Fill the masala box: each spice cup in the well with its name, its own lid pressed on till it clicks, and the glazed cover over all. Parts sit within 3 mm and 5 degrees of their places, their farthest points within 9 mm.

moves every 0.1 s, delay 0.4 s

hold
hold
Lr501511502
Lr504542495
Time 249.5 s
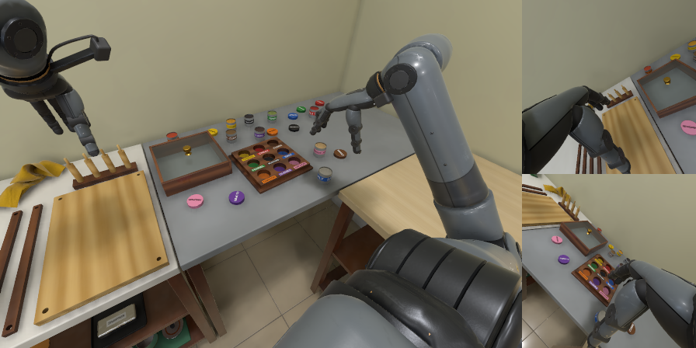C542 R543573365500600501434500575096t517487622i529606624m506607625r482607621e594589296 L415556339500600500566500425096t517513622i529394623m506393625r482393621e395527241 E458542

Lr505563468
Lr504553450
Lr501526455
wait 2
Lr500499495
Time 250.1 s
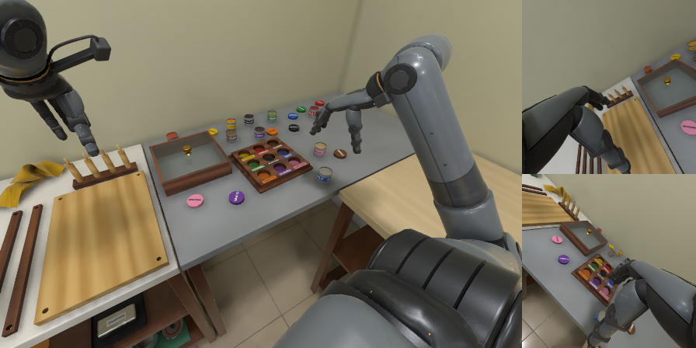C542 R543573365500600501434500575096t517487622i529606624m506607625r482607621e594589296 L415556339500600500566500425096t517513622i529394623m506393625r487448605e395527241 E458542

hold
Rr501490501
Rr504458495
Rr505437468
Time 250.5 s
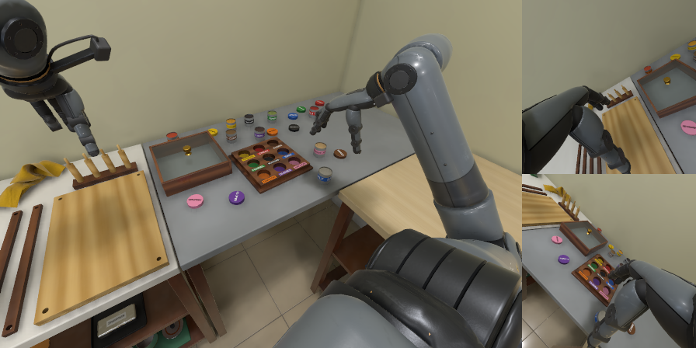C542 R543573365500600501434500575096t517487622i529606624m506607625r482607621e594589296 L415556339500600500566500425096t517513622i529394623m506393625r487461570e395527241 E458542

Rr504447448
Rr501475453
hold
Rr500500492
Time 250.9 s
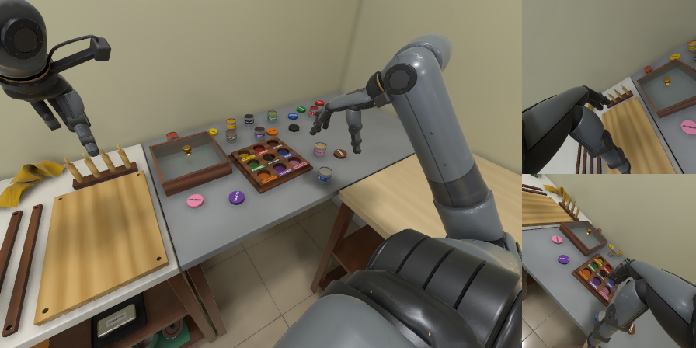C542 R543573365500600501434500575096t517487622i529606624m506607625r484580621e594589296 L415556339500600500566500425096t517513622i529394623m506393625r487460567e395527241 E458542

Rr500500497
B500500498
B500500493
B500500485
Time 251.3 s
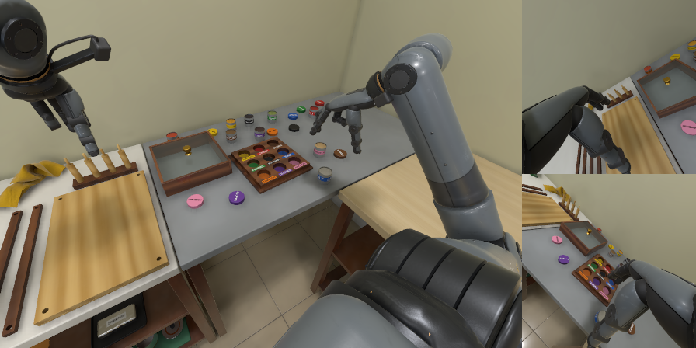C542 R543573365500600501434500575096t517487622i529606624m506607625r487540569e594589296 L415556339500600500566500425096t517513622i529394623m506393625r487460567e395527241 E458542

B500500477
R502500500 B500500469
L502500501 B500500463
B500500457
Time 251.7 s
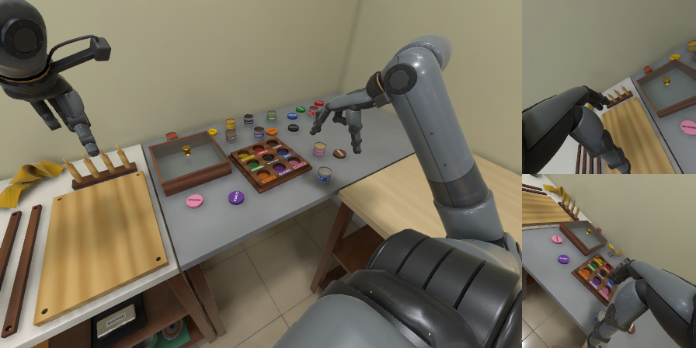C542 R543573365501600501434500575096t517487622i529606624m506607625r487540567e595589295 L415556339500600500566500425096t517513622i529394623m506393625r487460567e395527242 E458542

B500500451
B500500445
R501500499 B500500440
L501499500 B500500436
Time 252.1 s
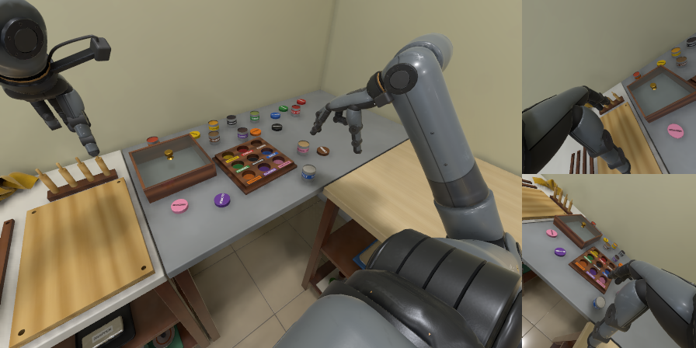C542 R544573365501600501434500575096t517487622i529606623m506607625r487540567e594589296 L415556339500600500566500425096t517513622i529394623m506393625r487460567e395527241 E458542

B500500431
L501500500 B500500426
L501500500 B500500423
R501500500 B500500420
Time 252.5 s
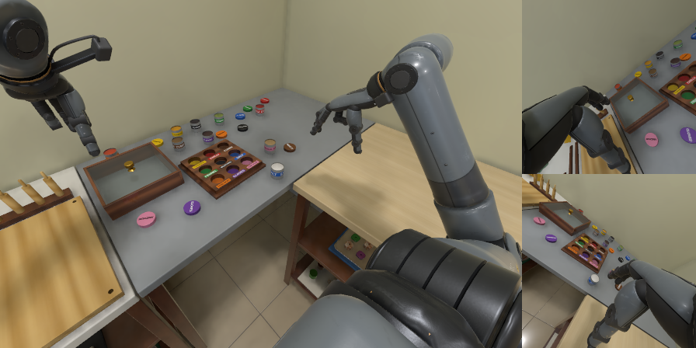C542 R544573365500600501434500575096t517487622i529606623m506607625r487540567e596590293 L416556339500600500566500425096t517513622i529394623m506393625r487460567e396527244 E458542

B500500417
B500500416
B500500416
B500500415
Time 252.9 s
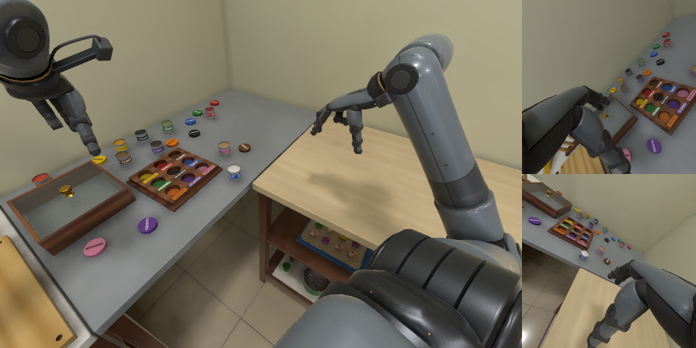C542 R544573365500600501434500575096t517487622i529606623m506607625r487540567e596590293 L416556340500600500566500425096t517513622i529394623m506393625r487460567e396527245 E458542

B500500415
B500500416
B500500418
B500500420
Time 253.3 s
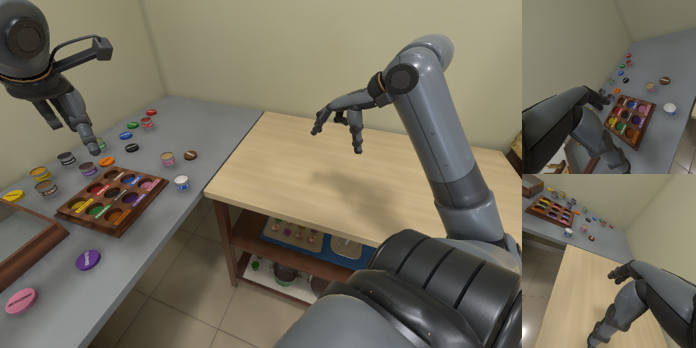C542 R544573365500600501434500575096t517487622i529606623m506607625r487540567e594590295 L416556340500600499566500425096t517513622i529394623m506393625r487460567e395527241 E458542

B500500423
B500500427
B500500432
B500500436
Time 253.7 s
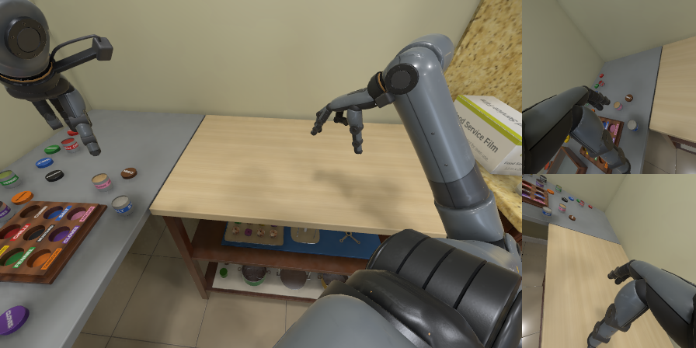C542 R544573365500600501434500575096t517487622i529606623m506607625r487540567e596590293 L416556340500600499566500425096t517513622i529394623m506393625r487460567e396527245 E458542

B500500441
L499500499 B500500447
B500500453
B500500460
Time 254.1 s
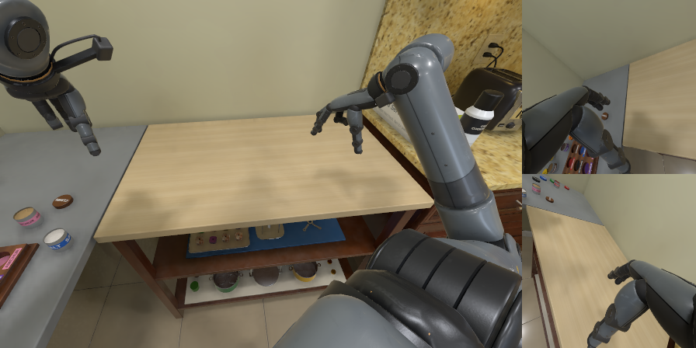C542 R544573365500600501434500575096t517487622i529606623m506607625r487540567e596590293 L416556340500600499566500425096t517513622i529394623m506393625r487460567e396527244 E458542

R498499500 L499500499 B500500466
B500500473
B500500480
L499500499 B500500487
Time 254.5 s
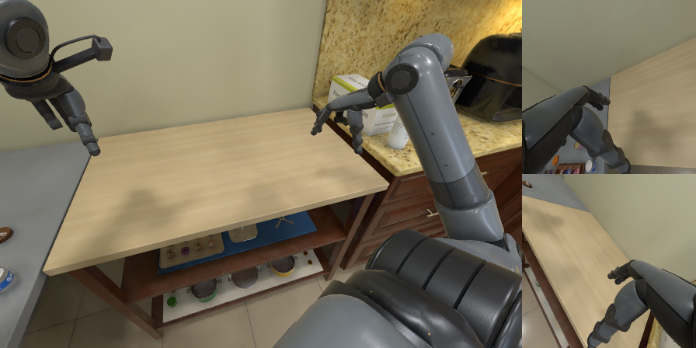C542 R544573365500600501434500575096t517487622i529606623m506607625r487540567e595590294 L416556340500600500566500425096t517513622i529394623m506393625r487460567e395527243 E458542

R499500500
B502500502
B508500511
B515500522
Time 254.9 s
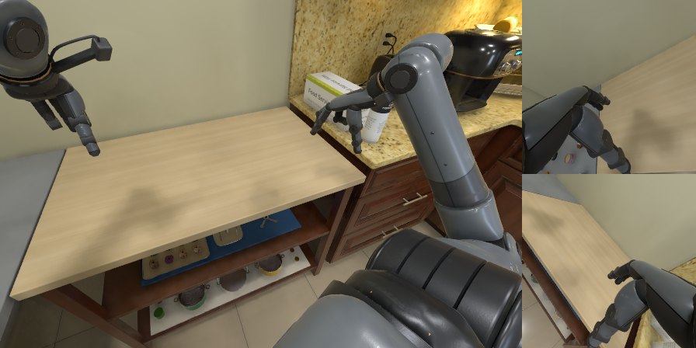C542 R544573365500600501434500575096t517487622i529606623m506607625r487540567e594590295 L416556339500600500566500425096t517513622i529394623m506393625r487460567e395527242 E458542

R496500501 L496501501 B521501532
B527501540
B532501546
R498500500 B537502552
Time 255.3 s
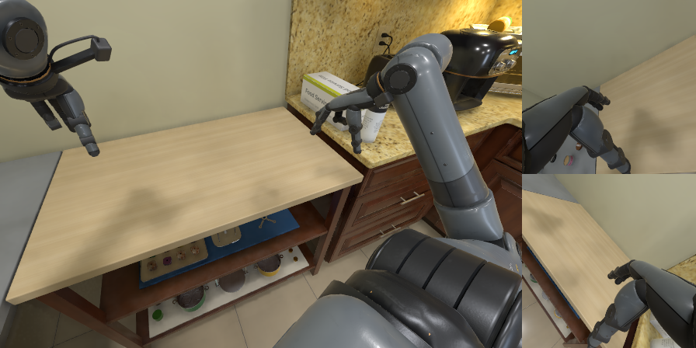C542 R543573366500600501434499575096t517487622i529606623m506607625r487540567e591590298 L415556339500600500566500425096t517513622i529394623m506393625r487460567e393527241 E458542

B543502561
L498501500 B547503566
B550503570
R497500501 B553504575
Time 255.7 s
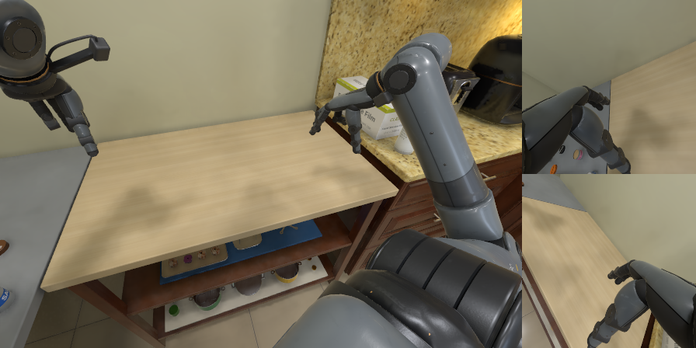C542 R543573365500600501434500575096t517487622i529606623m506607625r487540567e590589299 L415556339500600500566500425096t517513622i529394623m506393625r487460567e393527240 E458542

R498499499 L499499498 B556504578
B557505580
B557505580
B557505580
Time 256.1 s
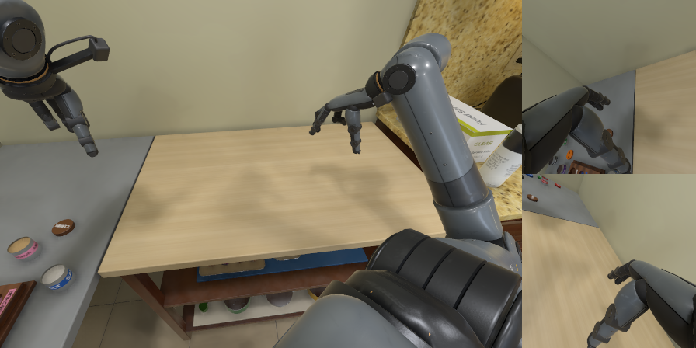C542 R543573365500600501434500575096t517487622i529606623m506607625r487540567e589589300 L415556339500600499566500425096t517513622i529394623m506393625r487460567e392527239 E458542

B557504577
B555504575
B553504573
B550504570
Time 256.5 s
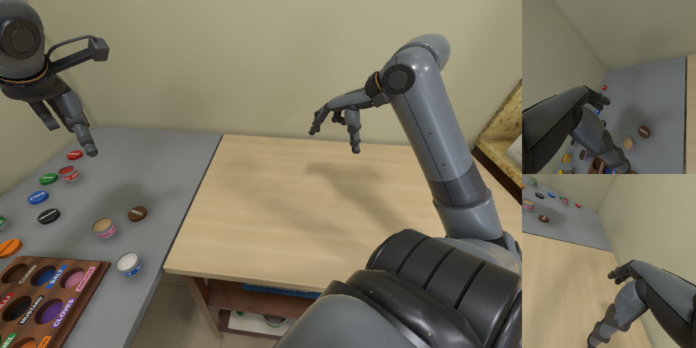C542 R543573365500600501434500575096t517487622i529606623m506607625r487540567e589589300 L415556339500600499566500425096t517513622i529394623m506393625r487460567e392527239 E458542

B546503564
R501499498 B542503558
B538503552
B532502544
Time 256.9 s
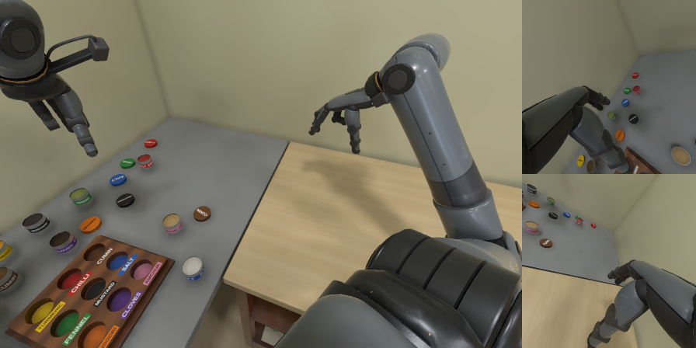C542 R543573365500600501434500575096t517487622i529606623m506607625r487540567e594589295 L415556339500600499566500425096t517513622i529394623m506393625r487460567e394527240 E458542

L501499499 B526502534
R502499498 L502499499 B520501526
R503499498 B514501519
L503499499 B508501511
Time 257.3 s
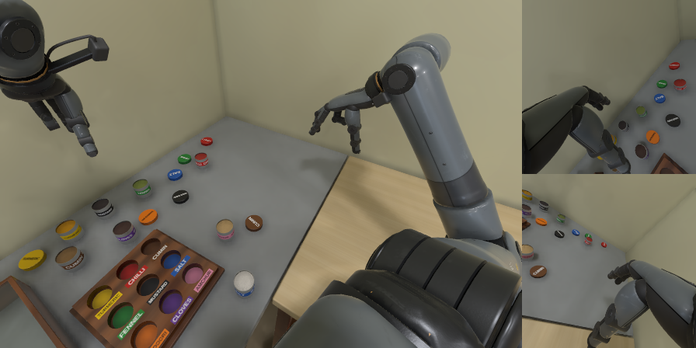C542 R543573365501600501434500575096t517487622i529606623m506607625r487540567e592589298 L415556339500600499566499425096t517513622i529394623m506393625r487460567e393527240 E458542

R503500499 L503499499
hold
hold
R500499499
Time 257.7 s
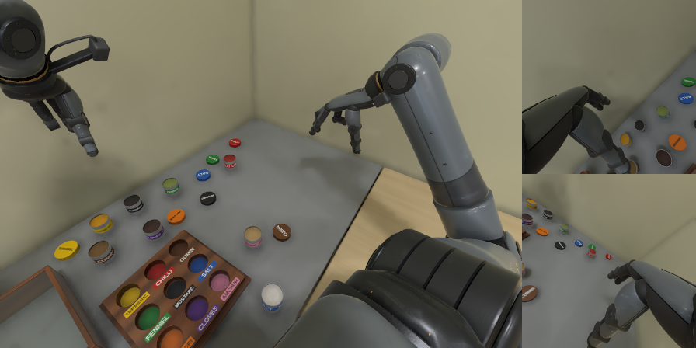C542 R543573365501600501434500575096t517487622i529606623m506607625r487540567e594589295 L415556339500600499566499425096t517513622i529394623m506393625r487460567e395527241 E458542

L499500501
hold
hold
hold
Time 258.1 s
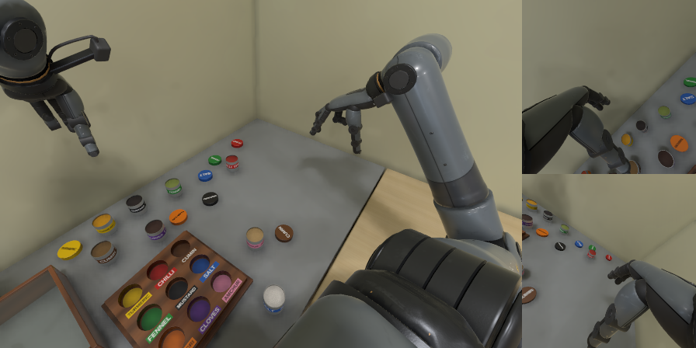C542 R543573365500600501434500575096t517487622i529606623m506607625r487540567e593590296 L415556339500600500566500425096t517513622i529394623m506393625r487460567e394527241 E458542

hold
hold
B500500500 E505507
E521530
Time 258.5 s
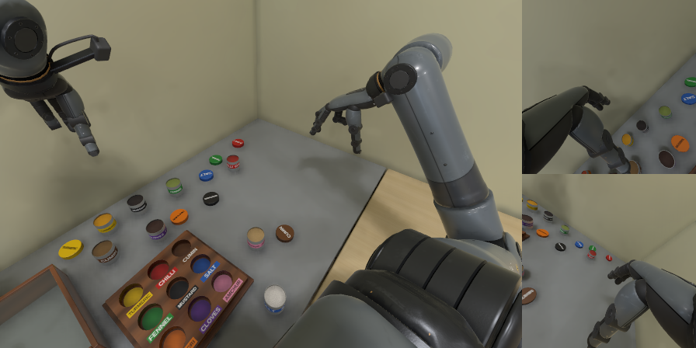C542 R543573365500600501434500575096t517487622i529606623m506607625r487540567e594589296 L415556339500600500566500425096t517513622i529394623m506393625r487460567e395527241 E458542

E542560
E560585
E564591
E553576
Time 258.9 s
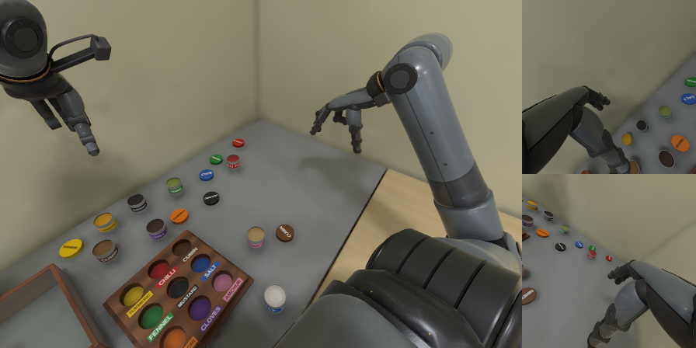C543 R545573365500600501434500576096t517487622i529606623m506607625r487540567e595589295 L417556340500600500565500424096t517513622i529394623m506393625r487460567e395527242 E459543

hold
hold
hold
hold
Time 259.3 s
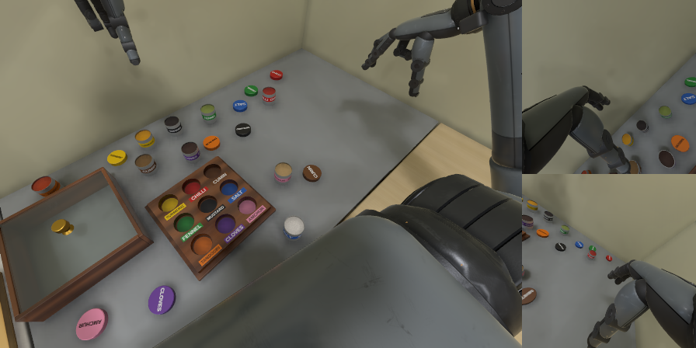C562 R576566355501600501454500589096t517487622i529606623m506607625r487540567e608583275 L445549362500600500545500411096t517513622i529394623m506393625r487460567e401520272 E473562

hold
hold
hold
R500499500 L500499500
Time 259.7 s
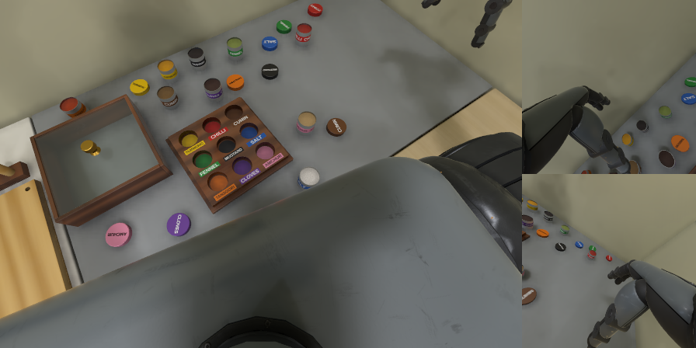C569 R585564351501600501461500592096t517487622i529606623m506607625r487540567e610581269 L456547368500600500538500407096t517513622i529394623m506393625r487460567e405519281 E477569

R500495500e500495500 L500495500e500495500
R500489500e500489500 L500489500e500489500
R500483499e500483500 L500483499e500483500
R500478499e500479501 L500478499e500480500
R500473500e501476503 L500473500e501476500
R500475500e501477502 L500475500e501477500
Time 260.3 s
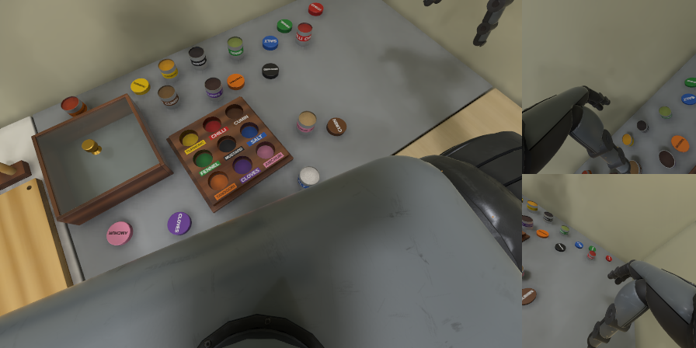C569 R585564351501600501461500592096t517487622i529606623m506607625r487540567e611581269 L456547368500600500538500407096t517513622i529394623m506393625r487460567e405519281 E477569

R500479500e500479500 L500479500e500479500
R500479500e500479500 L500479500e500479500
R500478500e500479500 L500478500e500478500
R500479499e500479500 L500479499e500479500
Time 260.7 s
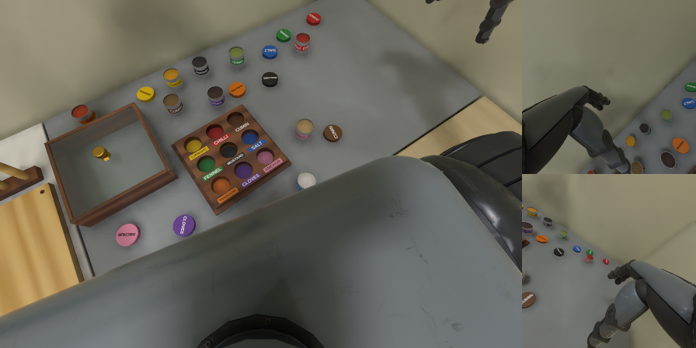C569 R585563351501600501461500592096t517487622i529606623m506607625r487540567e611580270 L456545368500600500538500408096t517513622i529394623m506393625r487460567e405518282 E477569

R500481499e500481499 L500481499e499480500
R500481500e500481499 L499481500e500481500
R500481500e500480500 L499481500e500481500
R500480500e500480500 L500480500e500480500
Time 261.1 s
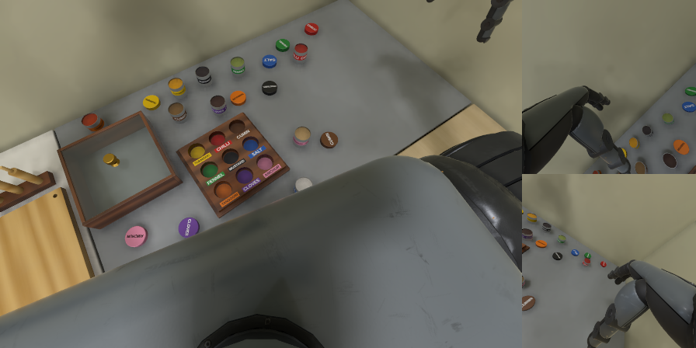C569 R585563351501600501461500592096t517487622i529606623m506607625r487540567e611580270 L456545368500600500538500407096t517513622i529394623m506393625r487460567e405518281 E477569

R500480500e500480500 L500480500e500480500
R500481500e500481500 L500480500e500480500
R500481500e500481500 L500481500e500481500
R499483500e499482498 L500484500e499482500
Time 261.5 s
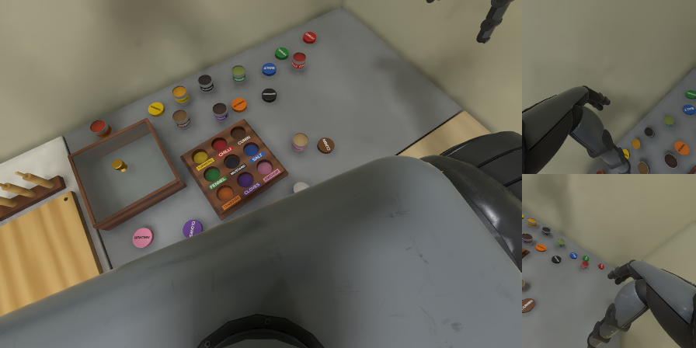C569 R585563351501600501461500592096t517487622i529606623m506607625r487540567e611580270 L456546368500600500538500407096t517513622i529394623m506393625r487460567e405518281 E477569

R499489500e498486496 L500489500e498486500
R500496499
hold
hold
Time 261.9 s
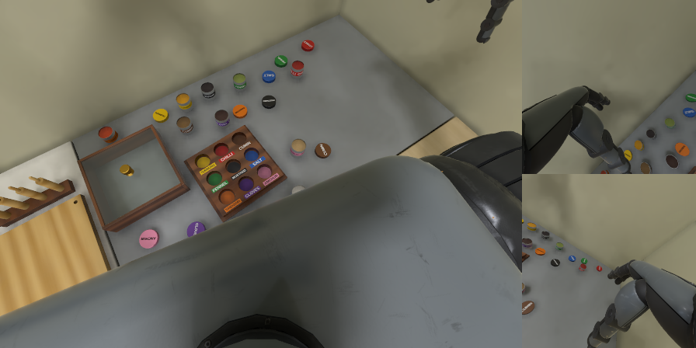C569 R585563351501600501461500592096t517487622i529606623m506607625r487540567e611580269 L456546368500600500538500407096t517513622i529394623m506393625r487460567e405518282 E477569

hold
hold
L493506497t500497501i500502501m500503500
L484515494t500492502i499508501m500508500
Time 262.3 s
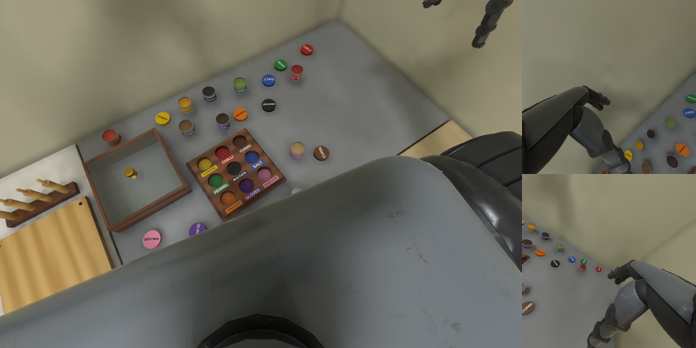C569 R585565351501600501461500592096t517487622i529606623m506607625r487540567e610581268 L456548368500600500538500407096t517513622i529394623m506393625r487460567e405519282 E477569

R499499500 L472525492500498500500t500488502i499511501m500512500
L465532490500495500500t500490501i499512500m500512500
L461537488500493500500t500489500i499511500m500512500
L460538488500493500500t500490500i499512500m500512500
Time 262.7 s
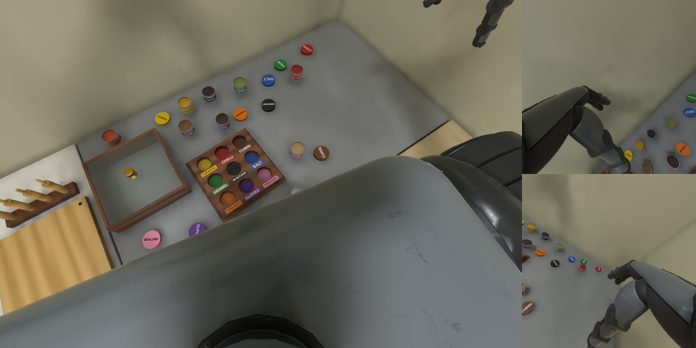C569 R585565351501600501461500592096t517487622i529606623m506607625r487540567e610581268 L452551367500600500538500407096t517510623i529397624m506396625r487460567e401521280 E477569

L460538488500492500500t500490500i499505500m500505500
L460538488500491500500t500496500i500505500m500505500
L460539487500491500500t500497500i500502500
L460539487500491500500t500499500m500502500
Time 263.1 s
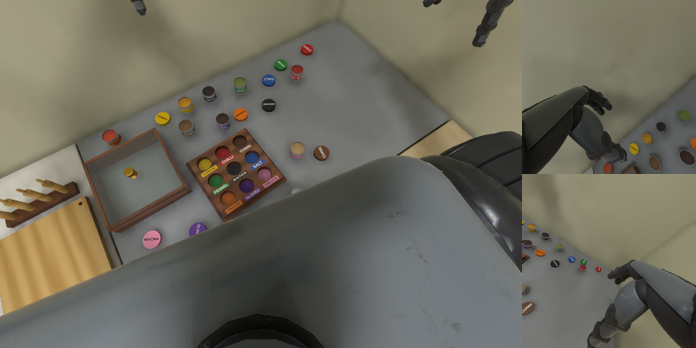C569 R585565351501600501461500592096t517487622i529606623m506607625r487540567e611581269 L437566362500600500546500411068t517496624i527413625m506412625r487460567e391527271 E477569

L460538488500490500500t500490499i500505500m500505499r500500498
L460538488500490500500t500501500i500501500m500501500r500501500
L460538488500490500500t500493500i500504500m500504500r500500499
L460538488500490500500t500503500i500498500m500498501r500500501
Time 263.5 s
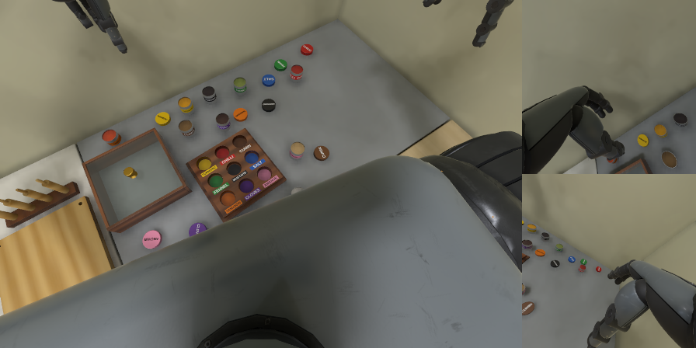C569 R585565351501600501461500592096t517487622i529606623m506607625r487540567e610581269 L421581357500600500556500417058t517491624i527417625m506416625r487460567e384532264 E477569

L460538488500490500500
L460539488500490501500m500498500
L461540488500491501500
L463541488500492500500
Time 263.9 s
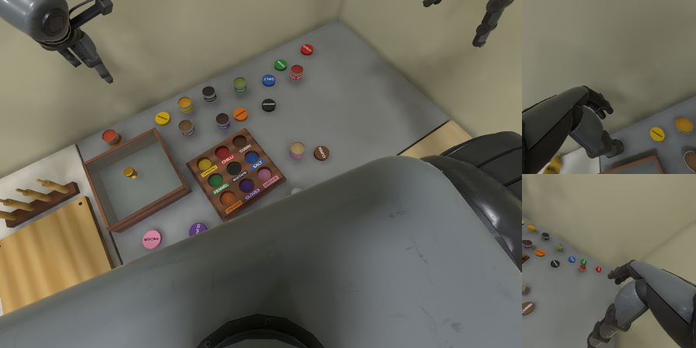C569 R585565351501600501461500592096t517487622i529606623m506607625r487540567e610581269 L402600352500600500569500428050t517486624i527420625m506419625r487460566e378539254 E477569

L468544489500492500500
L474547492500492500500
L482545495500494500500
L490541497500495501500
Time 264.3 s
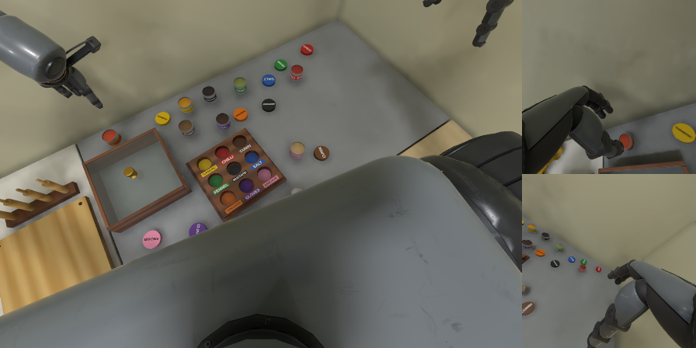C569 R585564351501600501461500592096t517487622i529606623m506607625r487540567e610581269 L385618347500600500579500438055t517489624i527418625m506417625r487460567e376544249 E477569

L495530498
L498520499
L500513499
L500507500
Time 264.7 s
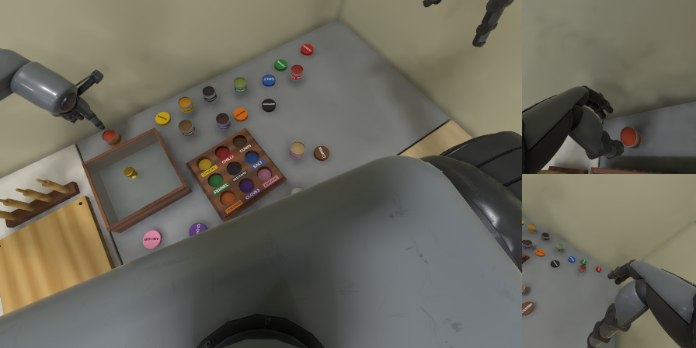C569 R585564351501600501461500592096t517487622i529606623m506607625r487540567e611581269 L376637344500600500584500446055t517489624i527418625m506417625r487460567e377553251 E477569

L500503500
L500502500
hold
L500500500500499500500
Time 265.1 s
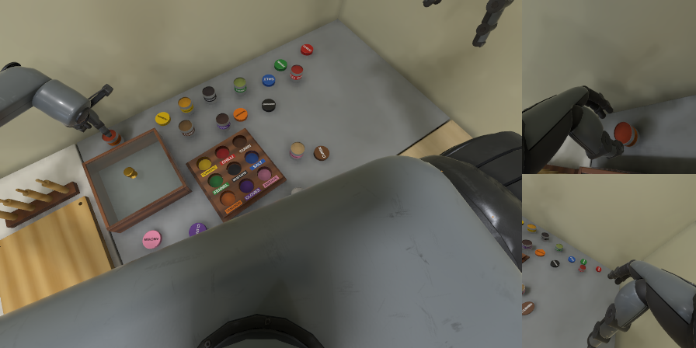C569 R585564351501600501461500592096t517487622i529606623m506607625r487540567e610581269 L376644344500600500585500447055t517489624i527418625m506417625r487460567e378556252 E477569

L500499500
hold
hold
hold
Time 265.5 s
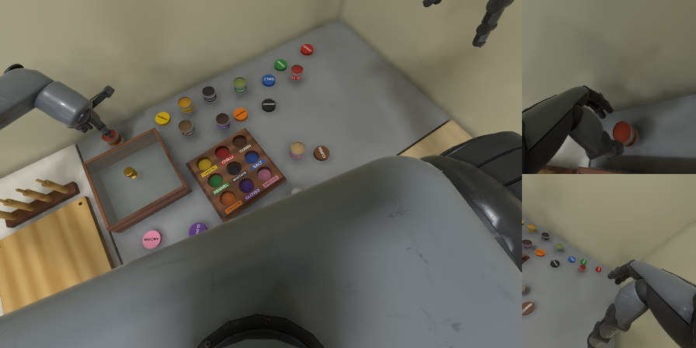C569 R585565351501600501461500592096t517487622i529606623m506607625r487540567e610581269 L376644344500600500585500447055t517489624i527418625m506417625r487460567e378556252 E477569

L500507500
L501514500
L502517500
L501517500t500497500i500503500m500503500
L500516499t500495500i500505500m500505500
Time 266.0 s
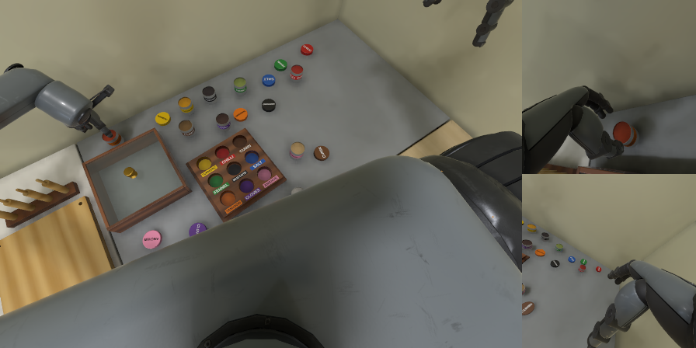C569 R585564351501600501461500592096t517487622i529606623m506607625r487540567e610581269 L376644344500600500585500447055t517489624i527418625m506417625r487460567e379557253 E477569

L500513499t500495500m500505500
L500510500t500495500i500505500m500505500
L500507500t500496500i500505500m500505500
Lt500496500i500505500m500505500
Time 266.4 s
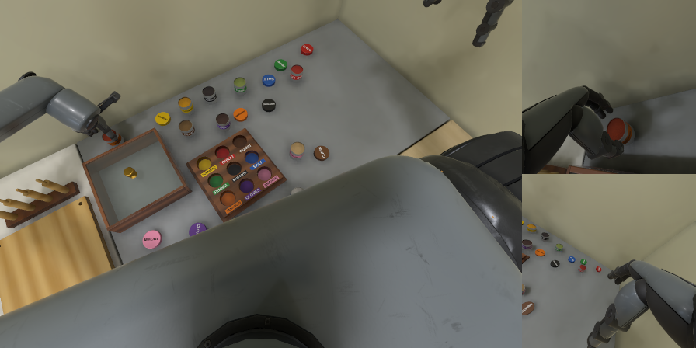C569 R585564351501600501461500592096t517487622i529606623m506607625r487540567e610581269 L376651344500600500585500447055t517489624i527418625m506418625r487460567e380559254 E477569

Lt500501500i500501500m500505500
Lm500502500
Lt500495499i500503499r500500499
Lt500489499i500505499m500502499r500500497
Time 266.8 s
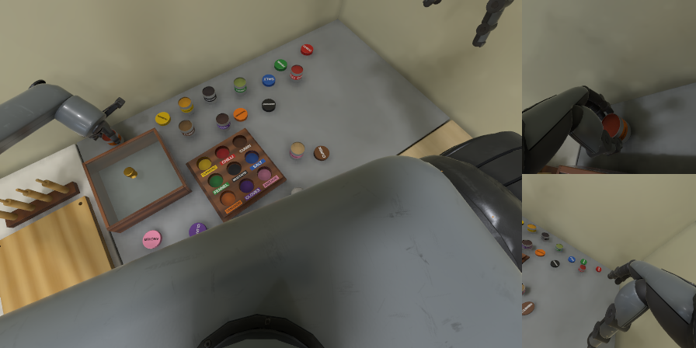C569 R585564351501600501461500592096t517487622i529606623m506607625r487540567e610581269 L376655344500600500585500447043t517483624i526424625m506424625r487460567e381562255 E477569

L500499500t501486498i500506499m500504498
L500496500m500505498r500500497
L500487500i499507499m500506498r500500497
L501477499500501500500m500506499r500500497
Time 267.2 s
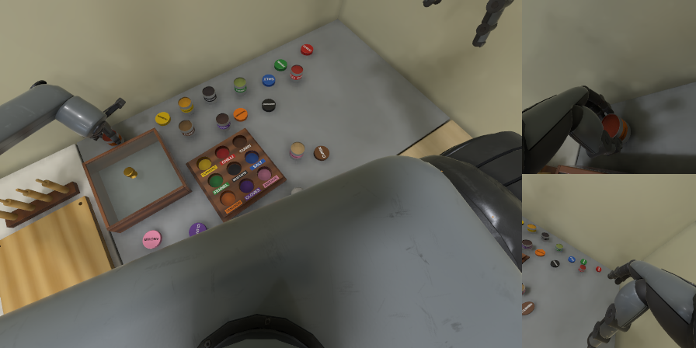C569 R585564351501600501461500592096t517487622i529606623m506607625r487540567e610581269 L376656344500600500585500447040t517483623i526426624m506427625r487460566e381562255 E477569

L506465498500507500500r500500497
L513457497500514500500
L523461494500517500500r500500497
L532470492500518499500
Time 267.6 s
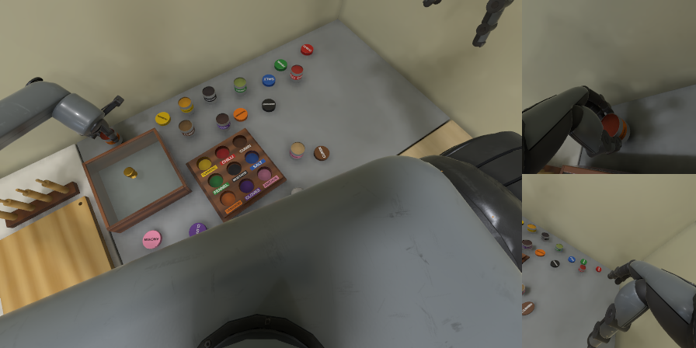C569 R585565351501600501461500592096t517487622i529606623m506607625r487540567e611581269 L377650344500600500585500447039t517482623i526426624m506427624r487460562e380559253 E477569

L538483491500519499500
L539492491500520500500r500499499
L538498490499519500500
L536499490499519500500
